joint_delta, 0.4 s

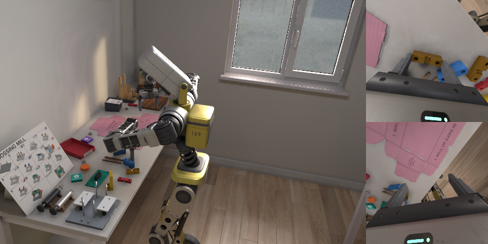R joints 71 86 -62 122 94 -99 81, 330 -370 231, -1 0 -100, -71 -70 1, 104. L joints 65 -4 -95 83 66 -84 112, 340 -107 31, 0 -1 -100, -39 92 -1, 74. Torso joints 447. Base. Camera -282 1430 1072, 19 -88 -44, -97 -24 6

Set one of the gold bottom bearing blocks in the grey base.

L523505526531519466512488 B500500500
